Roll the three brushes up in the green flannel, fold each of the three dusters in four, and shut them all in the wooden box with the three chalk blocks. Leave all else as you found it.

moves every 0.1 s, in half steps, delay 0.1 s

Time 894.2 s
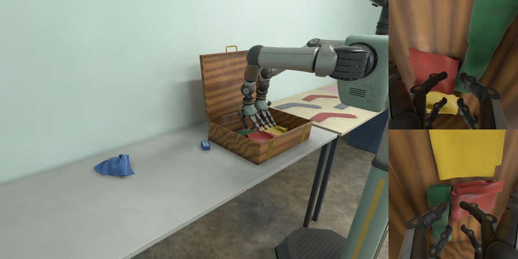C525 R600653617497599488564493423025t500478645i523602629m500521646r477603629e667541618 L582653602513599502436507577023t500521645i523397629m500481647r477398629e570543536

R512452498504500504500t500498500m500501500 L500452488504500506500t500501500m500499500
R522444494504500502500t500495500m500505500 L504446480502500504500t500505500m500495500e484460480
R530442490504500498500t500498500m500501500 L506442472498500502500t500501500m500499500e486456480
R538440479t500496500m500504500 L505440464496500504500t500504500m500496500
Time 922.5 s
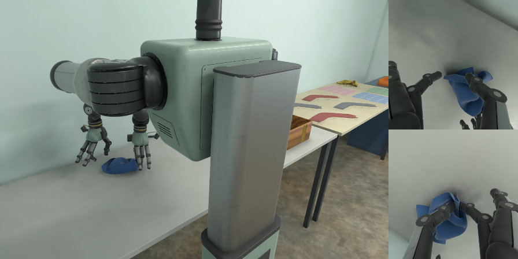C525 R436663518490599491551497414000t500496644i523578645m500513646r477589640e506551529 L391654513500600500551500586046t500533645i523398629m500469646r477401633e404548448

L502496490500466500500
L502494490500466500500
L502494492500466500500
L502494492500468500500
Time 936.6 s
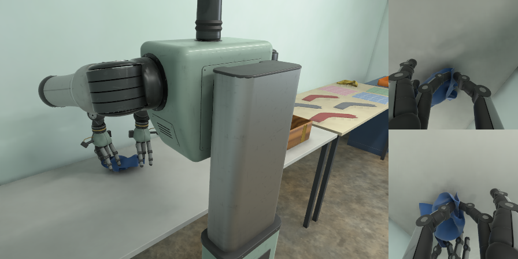C525 R440656516491600495547500412000t500496644i523578645m500513646r477589640e509547531 L397656507500600500418500557000t500509646i523423645m500491648r477422645e397558439

R528454484502522496500 L514452500500476500500e496474502
R532448480502526494500 L516446502500472500500e498460508
R536442477500526494500 L516442502500472500500e498452508
R536442475500526494500 L518440502500472500500e500450512
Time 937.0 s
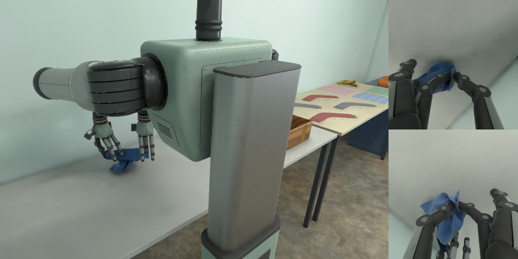C525 R447644512495600498530500405000t500496644i523578645m500513646r477589640e514540534 L400644508500600501408500539000t500509646i523423645m500491648r477422645e395549439

R538442477502526492500 L520440504498472500500e508446514
R538442473502528492500e506460504 L522440508498474500500e510442518
R540442471500528494500e506442498 L526442508500472500500e516446516
R542440469500532496500e510430496 L534440512500468500500e518444518
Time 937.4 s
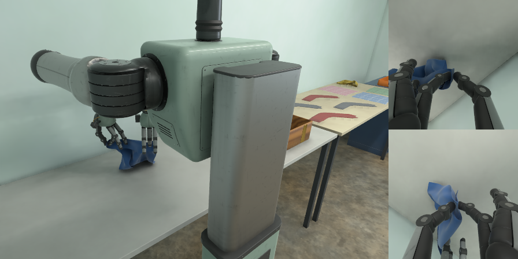C525 R455632507499600500510500400000t500496644i523578645m500513646r477589640e517531535 L405631510500600500402500519000t500509646i523423645m500491648r477422645e396536440

R544442467500534498500e518442498 L538442513498466500500e526448524
R544442465500536498500e522452500 L544440517500464500500e532448526
R546442465500538498500e522446496 L550442521500464500500e536448525
R545442463498540498500e524450496 L550442521500464500500e540448525
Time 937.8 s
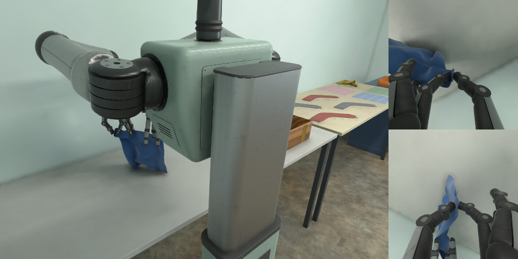C525 R462621501499600500486500401000t500496644i523578645m500513646r477589640e520521535 L413621513500600500400500496000t500508646i523423645m500491648r477422645e400527443

R545442461498540500500e526458498 L550442521500462500500e544452523
R543446461500538500500e524452492 L552446519500462500500e544458523
R541450463500536498500e522450488 L554448519500464500500e546462523
R538454465498536498500e522462492 L556452519500468500500e548468523
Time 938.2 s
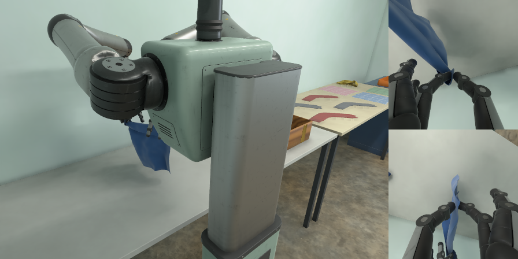C525 R472609493499600501458500409000t500496644i523578645m500513646r477589640e526510534 L424609518500600500405500468000t500508646i523423645m500491648r477422645e408516448

R536456467498536498500 L560456519500470500500e546478523
R534460470500534498500 L564460519500472500500e550478523
R534464470500534498500 L564462517500472500500e552476521
R532464468500534500500 L566464517500472500500e552482521
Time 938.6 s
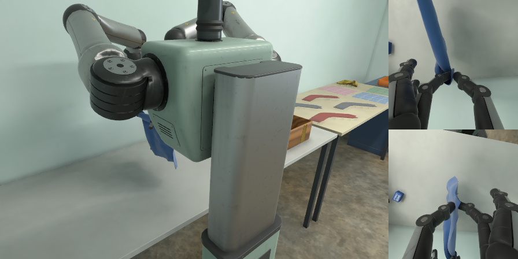C525 R479600486500600500436500423000t500496644i523578645m500513646r477589640e531503532 L437600523499600500415500448000t500508646i523423645m500491648r477422645e418509452

R530468470500530500500 L560468515500474498500e552482519
R518480480498518498500 L538480507500486498500
R506492490498508498500 L510490502
R498498494
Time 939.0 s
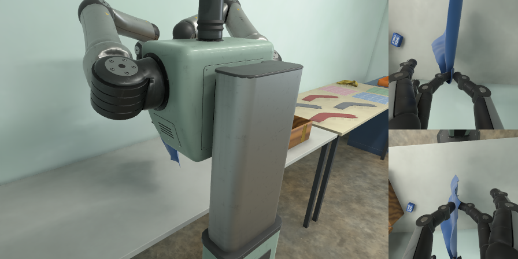C525 R485594482499600500423499436000t500496644i523578645m500513646r477589640e534498531 L448594526500600500423500436000t500508646i523423645m500491648r477422645e428505455

hold
R500500494500498500500
hold
hold
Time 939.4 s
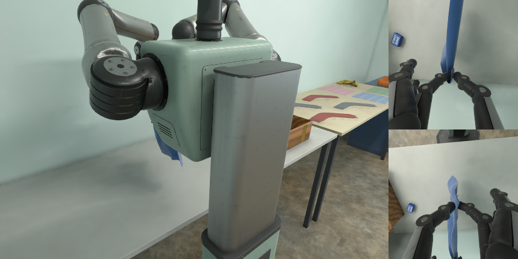C525 R484594482500600500423500437000t500496644i523578645m500513646r477589640e534498531 L448594526501600500423500436000t500508646i523423645m500491648r477422645e428505455

hold
hold
R498500496
L496500498
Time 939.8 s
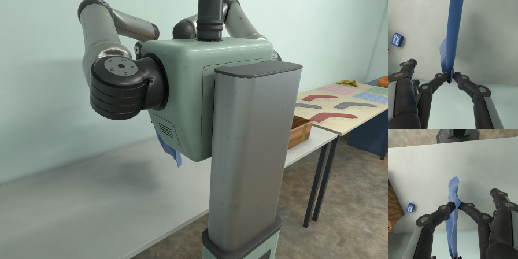C525 R484594482499600500423499436000t500496644i523578645m500513646r477589640e534498531 L448594526501600500423500436000t500508646i523423645m500491648r477422645e428505455

hold
hold
hold
hold
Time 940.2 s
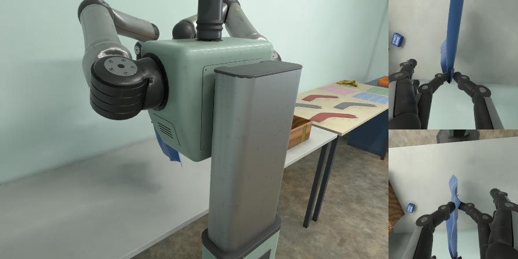C525 R484594482500600500423499436000t500496644i523578645m500513646r477589640e534498531 L448594526501600500423500436000t500508646i523423645m500491648r477422645e428505455

hold
hold
hold
hold
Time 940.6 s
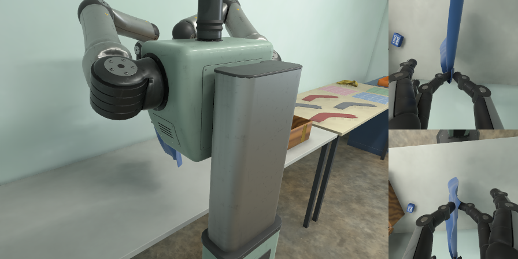C525 R484594482500600500423500436000t500496644i523578645m500513646r477589640e534498531 L448594526501600500423500436000t500508646i523423645m500491648r477422645e428505455

hold
hold
hold
hold
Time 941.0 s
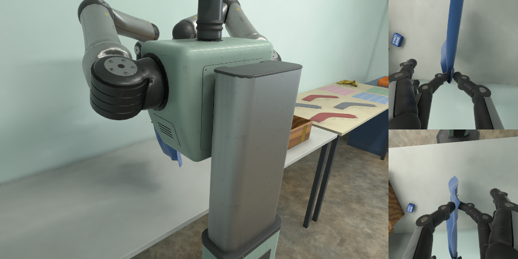C525 R484594482500600500423500436000t500496644i523578645m500513646r477589640e534498531 L448594526501600500423500436000t500508646i523423645m500491648r477422645e428505455

hold
hold
hold
hold
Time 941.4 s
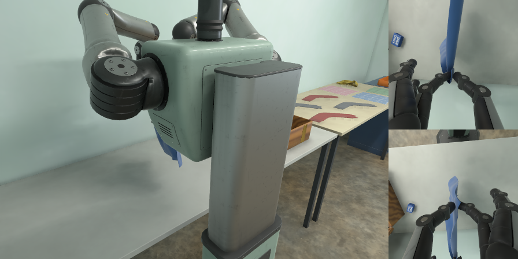C525 R484594482500600500423500436000t500496644i523578645m500513646r477589640e534498531 L448594526501600500423500436000t500508646i523423645m500491648r477422645e428505455

hold
hold
hold
hold
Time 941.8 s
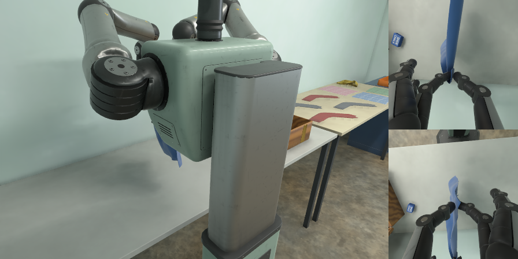C525 R484594482500600500423500436000t500496644i523578645m500513646r477589640e534498531 L448594526501600500423500436000t500508646i523423645m500491648r477422645e428505455

hold
R504520500 L502520502
R508540504 L506542504502500502500
R506548502500498498500 L504552502
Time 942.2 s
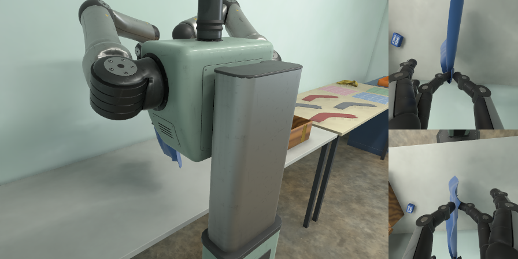C525 R485599483500600500423500436000t500496644i523578645m500513646r477589640e533501532 L449599526500600500423500436000t500508646i523423645m500491648r477422645e429508457

R500546498 L496548498
R492544490 L486546488
R484542482 L478544480502498500500
R476542474 L470540474
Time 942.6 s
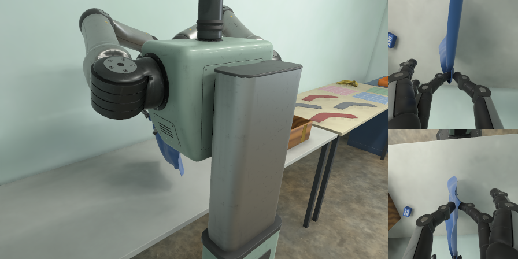C525 R484607482500600500423500436000t500496644i523578645m500513646r477589640e529506533 L448608526500600500423500436000t500508646i523423645m500491648r477422645e427512458

R472540470 L466540468500498500500
R470540470e446524487 L464540469500498500500
R470540470 L464540469
R470542470 L464540469502498500500e466516484
